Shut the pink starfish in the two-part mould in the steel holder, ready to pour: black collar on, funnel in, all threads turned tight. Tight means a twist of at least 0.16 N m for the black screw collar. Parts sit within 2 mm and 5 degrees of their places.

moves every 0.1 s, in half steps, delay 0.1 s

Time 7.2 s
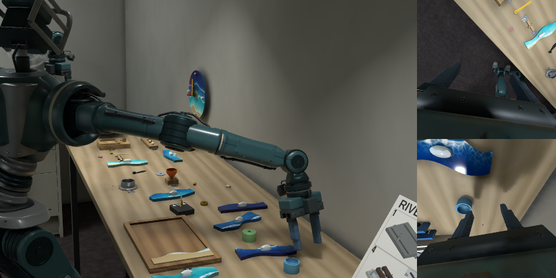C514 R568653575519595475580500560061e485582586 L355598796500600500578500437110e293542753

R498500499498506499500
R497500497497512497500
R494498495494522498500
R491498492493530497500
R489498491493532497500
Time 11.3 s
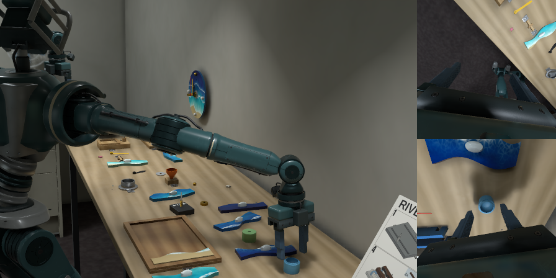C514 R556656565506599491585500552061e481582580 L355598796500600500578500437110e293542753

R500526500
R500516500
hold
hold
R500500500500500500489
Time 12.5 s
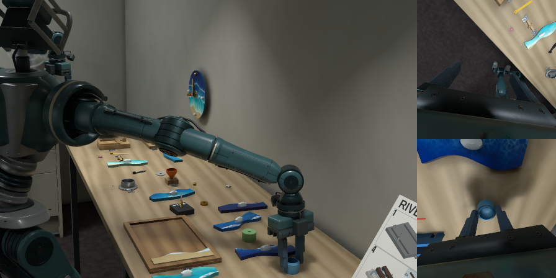C514 R556660566505599491585500553039e482583581 L355599795501600501577500436108e292542753

R490434510 L475544464508512491496
R482418519502500501500 L466560453510516488496
R468434536 L469562449511518486496
R457462550 L473556453511516486496
R450480560e460508460 L479554455510516488496
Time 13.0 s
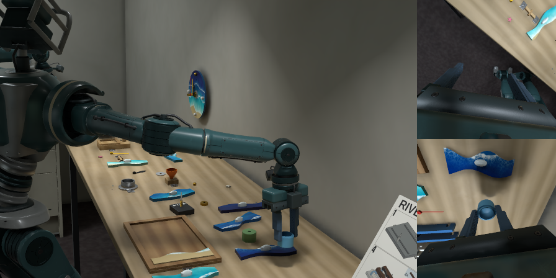C514 R550643573506599491585500552039e473581569 L347613784512599510568499426098e272566748

R447490566e465512470 L486556460511520486496e470694473
R444498570 L490558464513520484496
R439502576 L497558472512520489496
R432502581 L513554484509524492496
R430502587e486502489 L530548498506530499496
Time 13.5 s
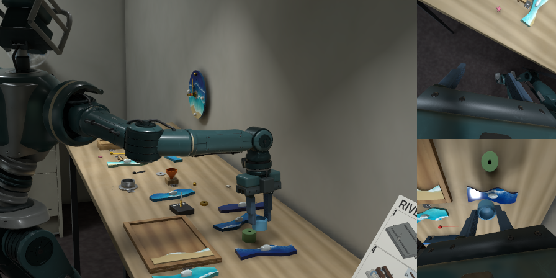C514 R534642593506599491585500552039e465582562 L346628776526595517552501415088e269606738

R430502587e492504494 L539542508499532507496
R443502567e498504499 L537528514497526510496e516412551
R462502544 L527514517498516509496e517442539
R472500534 L522508518499510507496e529498531
R475500531 L525508517499510504496e536536526
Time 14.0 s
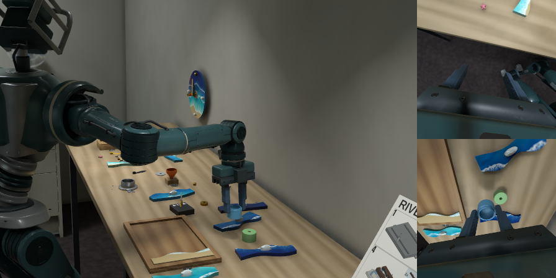C514 R521642609506599491585500552039e464583561 L355635779522597511533503406078e273594748

R475500531 L527508517499510504496
R471500536 L531508519499512507496
R455500556 L552512534500522510496
R437500578 L574518549498530512496
R430500587 L584520555499532514496
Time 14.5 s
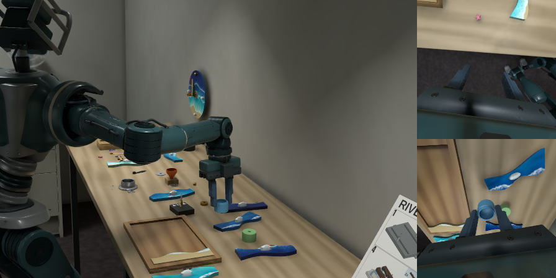C514 R509642622506599491585500552039e467582564 L367639787516599505515503401068e293610757

R430500587 L584518555500532516496e617508543
R431500586 L581518555500532516496
R430500585 L577522554499532514496
R428500586 L566532545500528513496
R430500587499500502500 L549540534500522510496
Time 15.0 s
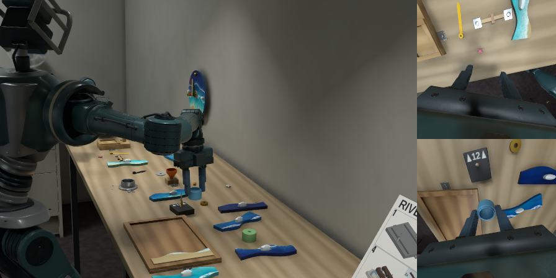C514 R490642646506599491585500553039e479580576 L389645800502600500485500401058e324610766

R430500587 L531554525501512506496
R430500585e547488594 L517560517502504501496e515506497
R430500585 L508554506501500498496e503516493
R431498586 L500538503501498498496
R428500586 L500520500501500498496
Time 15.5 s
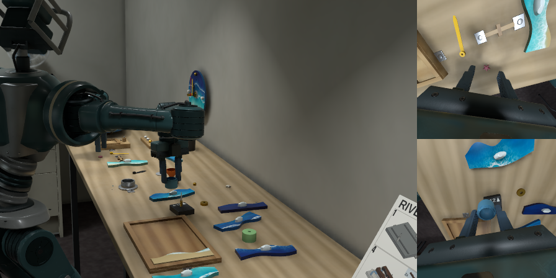C514 R471642669506599490585500553039e492577604 L394658804500600500479500402048e330612764

R428500586 L500506500500500500496
R430498587 L498500499500500500496
R430500587e495494624 L500500500500500500496
R430500585e485494618 L499500502498500499496
R430500585e476498616 L500500500498500499496
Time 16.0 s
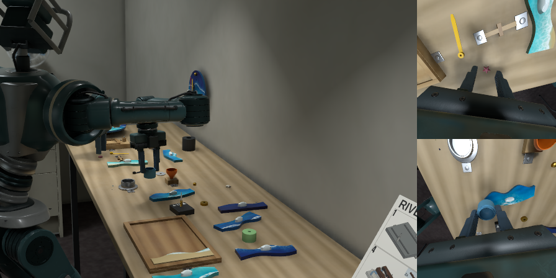C514 R452642693505599491585500552039e492576638 L394659804500600500479500402038e330613764

R431498586e465502611 L498500499500500500496
R432502584 L500498500
R442518569
R456528555
R477538528
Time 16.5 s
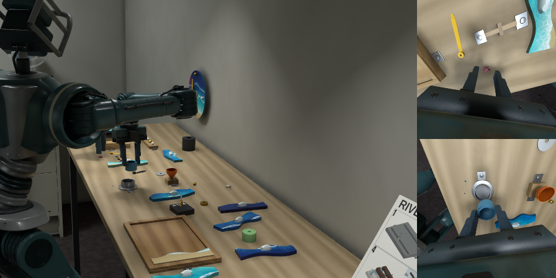C514 R435645713505599490585501552039e482579663 L393659804500600500479500402034e330614765

R494536511
R502522501
hold
hold
hold
hold
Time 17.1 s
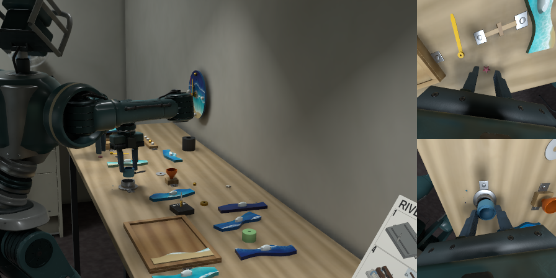C514 R434650714505599491585500553039e481582665 L393659804500600500479500402034e330614765

R499508494 Le500492497
R496518492
R498524493
R500522497
R500518500
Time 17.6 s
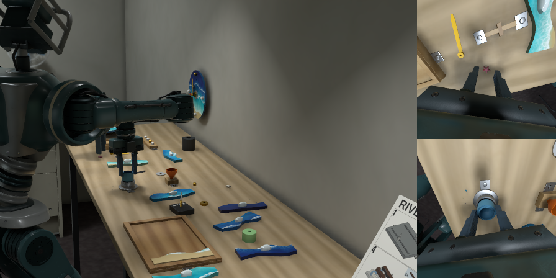C514 R434655713505599491585501553039e481583664 L394659804500600500479500402034e330613764

R500516500
R500516500
R500514500
hold
hold
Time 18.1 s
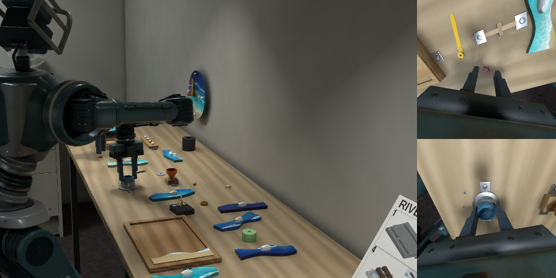C514 R434658713505599491585500553039e481585665 L393659804500600500479500402034e330613764

hold
R500504500500500500511
hold
hold
hold
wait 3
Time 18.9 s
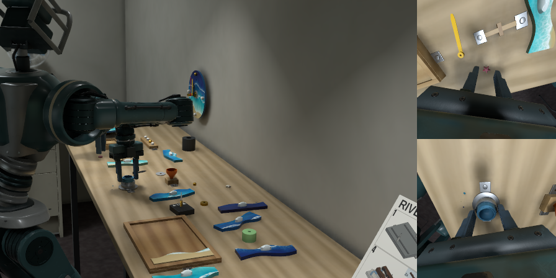C514 R434658713505599491585500553050e481585665 L393659804500600500479500402034e330613764

hold
R502498501
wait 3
R500484500 L497514497500498500500
R503464497500500500510 L494526498500498500492
R514440483500502500500 L496526499
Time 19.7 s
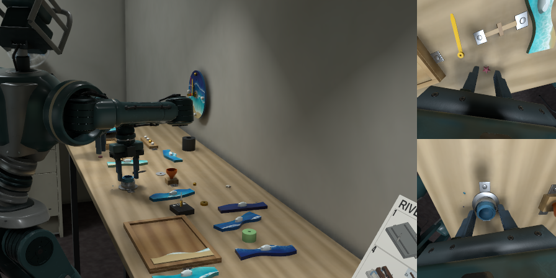C514 R434656713505599491585500553050e482583664 L393661804500600500480500402034e330614764

R529430467500504500500 L498518499
R552450444502506501500 L501510498
R568478429502506501500 L500504500500500500490
R575494422502508501500
R577500420500508500500
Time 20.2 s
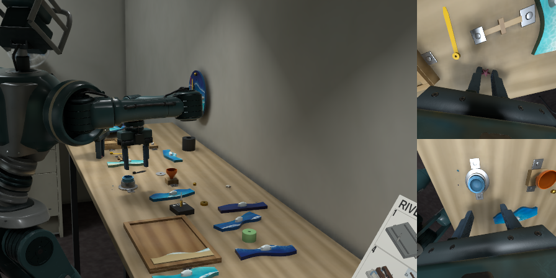C514 R447644700504600493587500549060e491577642 L393664803500600500480500402018e329615763

R575500419500508500500
R574500421502508501500e508498381 L500500500500500500497
R575500422502508501500e499496379
R575500422502506501500
R577502420503506500500
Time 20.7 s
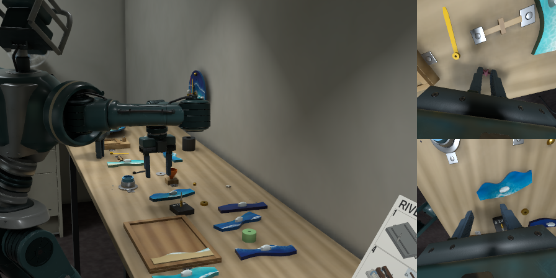C514 R467644678503600494591500542060e493577609 L393664804500600500480500402018e329614763

R575502419501508498500
R575500422500508500500
R575500422502508501500
R575500422502508501500
R577500420502508501500
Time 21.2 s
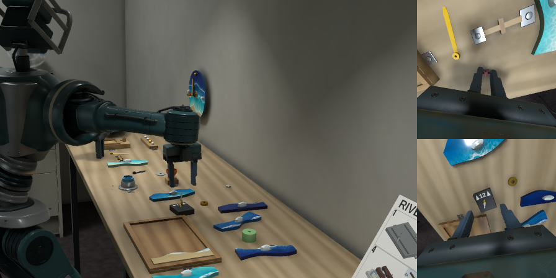C514 R488644657502600496594500535060e483579582 L393664803500600500480500402018e329614763

R575500422503508500500
R575500422501508498500e460508450
R574500421500508500500e466508462
R574500421502508501500e471506469
R577500420503508500500e476504476
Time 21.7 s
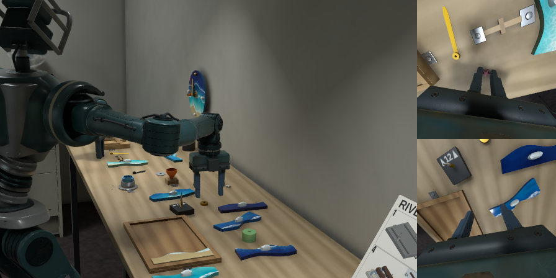C514 R509644635501600498596500528060e473581569 L393664803500600500480500402018e329615763

R577500420501508498500e484506485
R575502422500506500500
R573504425502506501500
R559520439503506500500
R542538457501504498500
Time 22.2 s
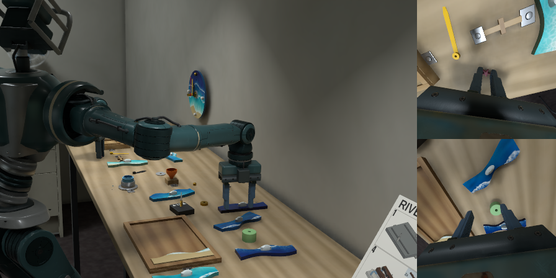C514 R529645614499600500598500522060e471581567 L393664803500600500480500402018e329615763

R522546479498502499500
R508540493
R500522500
hold
hold
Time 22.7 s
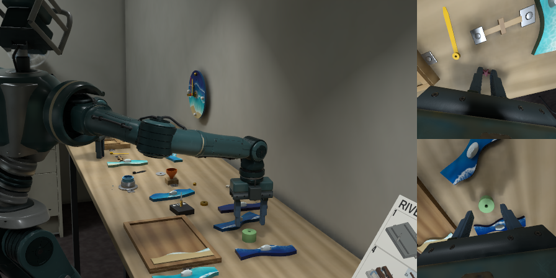C514 R533654610500600500598500520060e472581569 L393664803500600500480500402018e329615763

R500500500
hold
hold
L500486500
L500466500
L502440494
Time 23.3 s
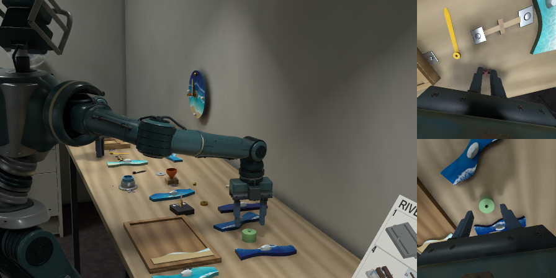C514 R533654610500600500598500520060e472581569 L393661803500600500480500402018e329614764

L508422483
L519430457
L531448430e506486505
L539474413e502482507
L540492409e508484506
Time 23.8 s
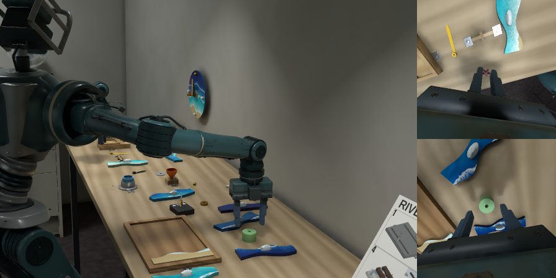C514 R533654610500600500598500520060e472581569 L399645790500600501480501402018e330609766

L541502404e516486505
L542502403497500500500e522484505
L541502404e532488502
L542500406e539498496
L542500406e544492497
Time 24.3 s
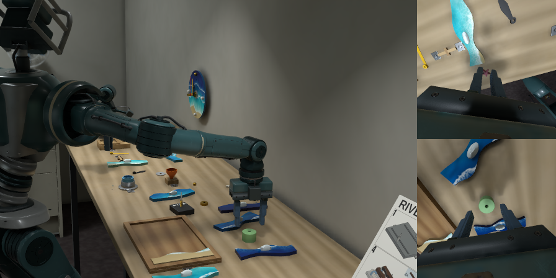C514 R533653610500600500598500520060e472581569 L411645764500600500480500402018e337606766

L541500407e549494493
L541500407e556492491
L541500407e558488488
L541498407e563494482
L542500406
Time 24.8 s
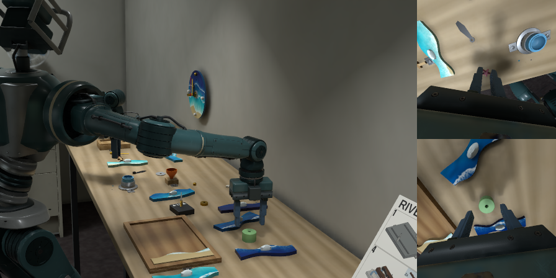C514 R533653610500600500598500520060e472581569 L422645739500600501480501402018e352604763

L542500406e569494471
L541500410e565482473
L538506418e562490468
L533514427
L521524455
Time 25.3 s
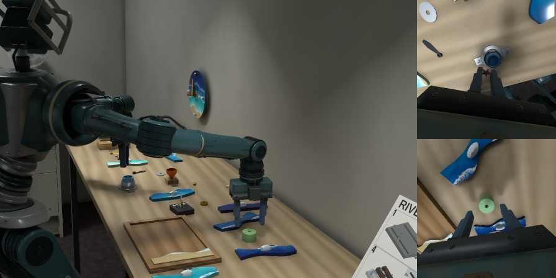C514 R533654610500600500598500520060e472581569 L433647715500600501480501402018e370603755

L508528483
L501520498
hold
hold
hold
hold
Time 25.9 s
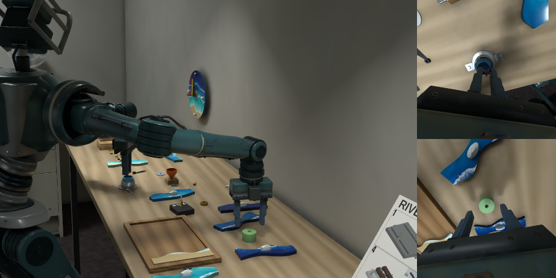C514 R533654610500600500598500520060e472581569 L434651713500600500480500402018e371605753

L502506504
L505512509
L504516508
L502514504
L500510503
hold
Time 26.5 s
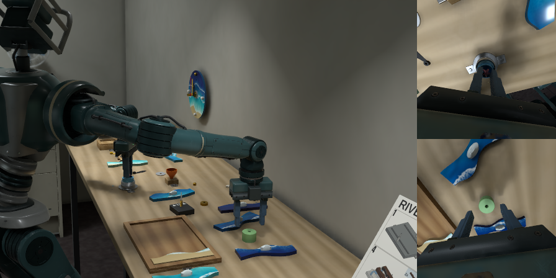C514 R533654610500600500598500520060e472581569 L435654714500600500480500402018e370606753

L500500500
hold
L500500500500500500509
hold
hold
hold
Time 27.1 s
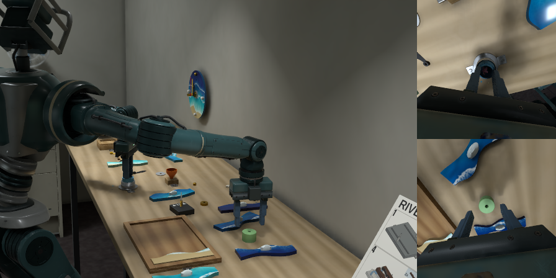C514 R533654610500600500598500520060e472581569 L435654714500600500480500402027e370606753

hold
hold
R502512501
R503524503
R500534503
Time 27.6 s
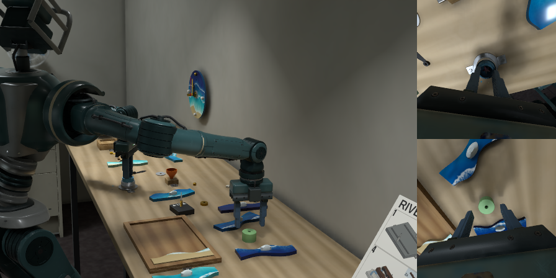C514 R533656610500600500598500520060e473581570 L435654714500600500480500402027e370606753

R500538503500500500487
R502530501
R500520500
hold
R500502500
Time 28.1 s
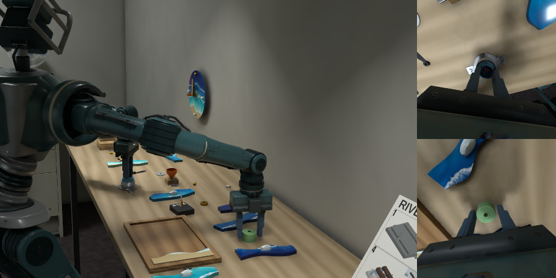C514 R533663610500600500598500520047e475581571 L435654714500600500480500402027e370606753

hold
R500500500500500500489
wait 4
R500500500500500500497
hold
hold
R500486500 L500490500
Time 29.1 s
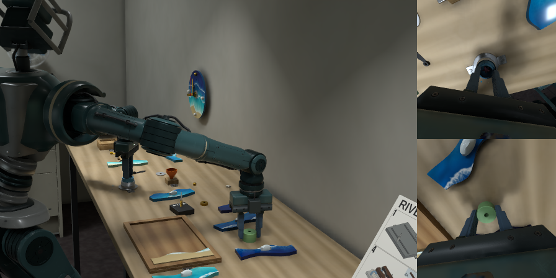C514 R533663610500600500598500520038e475581571 L435654714500600500480500402027e370606753

R500466500 L500476500
R500440500e484504485 L500456500
R500418500e483506483 L500442500
R500408500e487504487 L500450500
R498410499 L500466500
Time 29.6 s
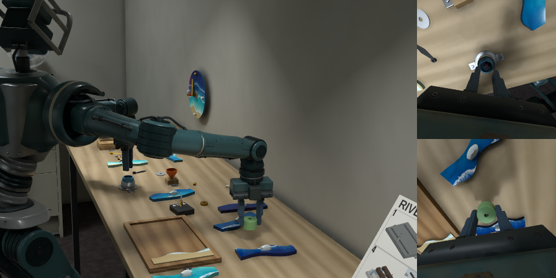C514 R533648610500600500598500520038e472582568 L435644715501600500480500402027e372601754

R498434499 L500486500
R500458500
R502480501 L500500500
hold
hold
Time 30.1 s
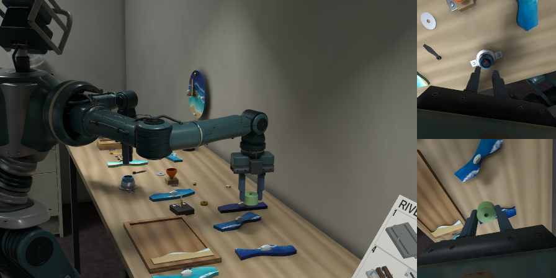C514 R533635610500600500598500520038e471581568 L435641714500600500480500402027e372600754

hold
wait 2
B500502497
B501506491
B503510484
B505514478
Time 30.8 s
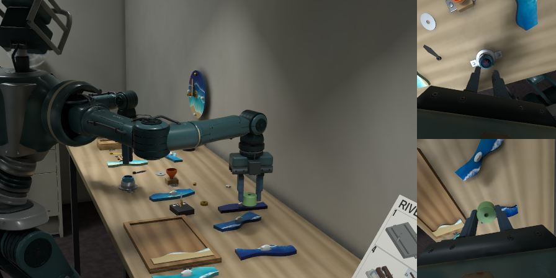C514 R531635608500600500598500518038e468581567 L435641714500600500477500403027e373600756

B506518472
B507522466
B508525461
B510528456
B511531452
